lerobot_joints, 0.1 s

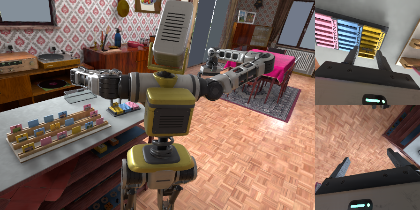R joints -12 115 19 116 -65 85 -149, 350 -356 270, 0 0 -100, 0 100 0, 110. L joints 78 36 -91 80 82 -81 75, 514 197 60, 0 0 -100, -52 86 0, 53. Torso joints 416. Base. Camera -728 207 684, 87 -21 -44, -19 -98 10
{"right_j1.pos": -11.5, "right_j2.pos": 114.6, "right_j3.pos": 19.4, "right_j4.pos": 115.6, "right_j5.pos": -65.4, "right_j6.pos": 85.4, "right_j7.pos": -148.6, "right_grip.pos": 100, "left_j1.pos": 78.1, "left_j2.pos": 36.0, "left_j3.pos": -90.7, "left_j4.pos": 79.7, "left_j5.pos": 81.7, "left_j6.pos": -80.9, "left_j7.pos": 75.5, "left_grip.pos": 48, "t1.pos": 416.3, "forward.pos": 0.0, "left.pos": 0.0, "turn_left.pos": 0.0}

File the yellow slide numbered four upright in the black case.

{"right_j1.pos": -11.5, "right_j2.pos": 114.6, "right_j3.pos": 19.4, "right_j4.pos": 115.7, "right_j5.pos": -65.4, "right_j6.pos": 85.4, "right_j7.pos": -148.6, "right_grip.pos": 100, "left_j1.pos": 80.7, "left_j2.pos": 39.5, "left_j3.pos": -89.1, "left_j4.pos": 84.4, "left_j5.pos": 83.1, "left_j6.pos": -84.5, "left_j7.pos": 76.3, "left_grip.pos": 48, "t1.pos": 416.2, "forward.pos": 0.0, "left.pos": 0.0, "turn_left.pos": 0.0}
